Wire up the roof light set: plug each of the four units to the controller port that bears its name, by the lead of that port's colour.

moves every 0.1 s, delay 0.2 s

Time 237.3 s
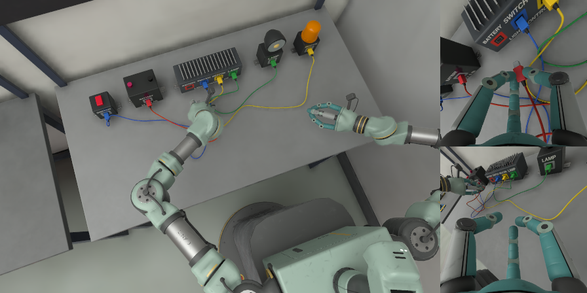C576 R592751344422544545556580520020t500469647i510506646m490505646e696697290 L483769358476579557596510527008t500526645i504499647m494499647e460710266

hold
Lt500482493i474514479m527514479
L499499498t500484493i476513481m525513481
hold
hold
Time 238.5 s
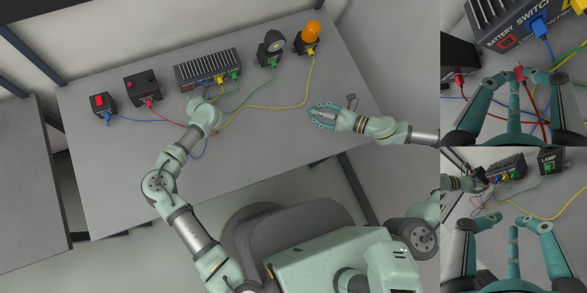C576 R592751344422544545556580521020t500469647i510506646m490505646e696697290 L480772363470578555593511535008t500526646i504499647m494499647e465709271

L493499517e518497514
L495498512
L496498508
L497498505501500500500
L498499504
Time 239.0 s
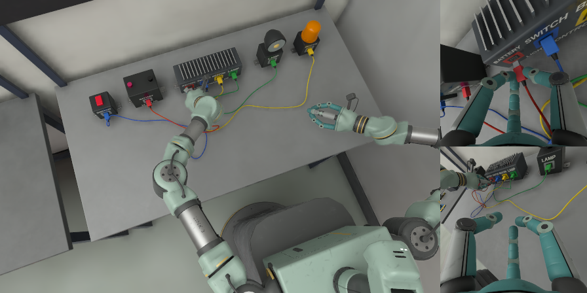C576 R592751344422543545556580520020t500469647i510506646m490505646e696697290 L477772372465574557592516535008t500526646i504499647m494499647e471707276

L498498504
Li476512481
Lt500481492i474514478m528514478
Lt500479490i471515474m531515474
L499499501t500476489i469517471m533517471
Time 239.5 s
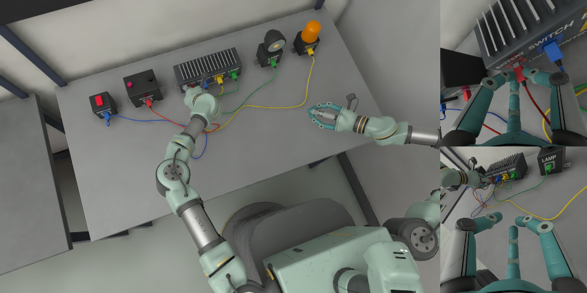C576 R592751344422543545556580521020t500469647i510506646m490505646e696697290 L476772374465574558592516535008t500526646i504499647m494499647e473707276

hold
Lt500477489
L498499502
L497500504
L495501507
L494501508
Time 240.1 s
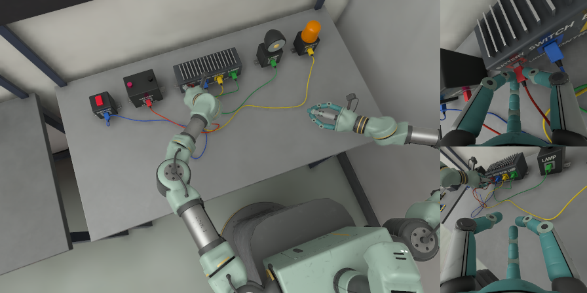C576 R592751344422543545556580521020t500469647i510506646m490505646e696697291 L476772374465574558592516535008t500526645i504499647m494499647e473707277

L494501508
L494501507
hold
hold
hold
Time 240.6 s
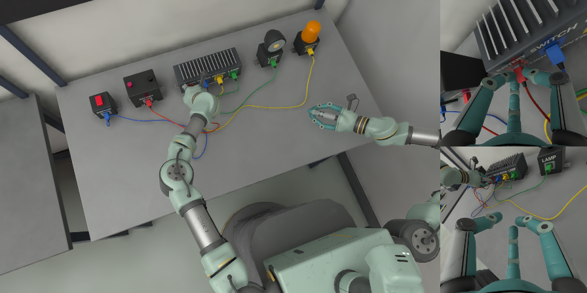C576 R592751343422543545556580521020t500469647i510506646m490505646e696697291 L476773375466574558593516535007t500526645i503499646m493499647e475709277

L494500507
L493500508i470517472
L492501510
L491501511
hold
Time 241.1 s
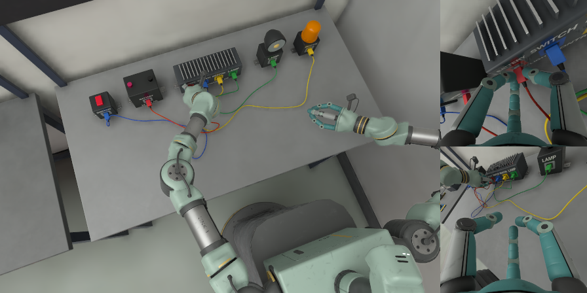C576 R592751344422543545556580521020t500469647i510506646m490505646e696697291 L476773376466574558593515534007t500526645i503499646m493499647e475709278

hold
hold
hold
L496500502
L500499498
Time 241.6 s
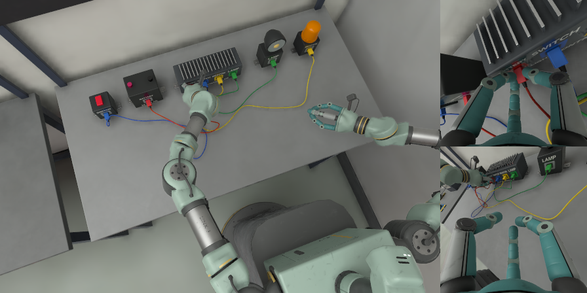C576 R592751343422543545556580521020t500469647i510506646m490505646e696697291 L475773376467575558593515534007t500526645i502499646m493499647e476709278

L501499496
L501499495
hold
hold
hold
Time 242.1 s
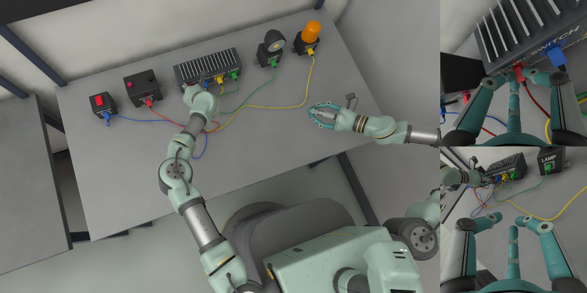C576 R592751344422544545556580520020t500469647i510506646m490505646e696697291 L476773376466574558592516535007t500526645i503499646m494498647e474708277

hold
hold
Lt500496497i484508488m517508488
Lt500514499i503497500m499497499
hold
Lt500515499
